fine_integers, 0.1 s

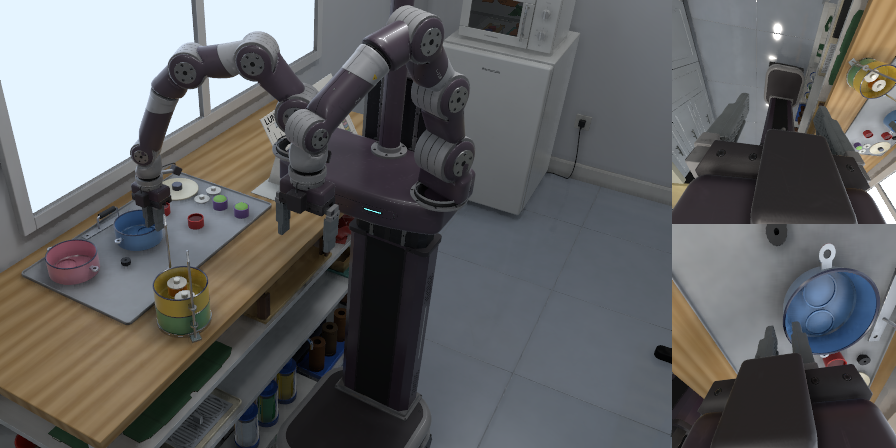R 226 -545 79, 1 0 -100, 3 -100 0, 24. L 410 57 387, 0 0 -100, 0 -100 0, 94. Base. Camera 1352 652 1174, -72 -41 -56, -51 86 4
22612,-54526,7915,-31379,-538,-104,2354,40963,5730,38692,-31404,0,27,9400,0,0,0

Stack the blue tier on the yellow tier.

22621,-54681,5557,-31401,-534,32,2354,40985,5702,38684,-31410,0,16,9400,4,1,0
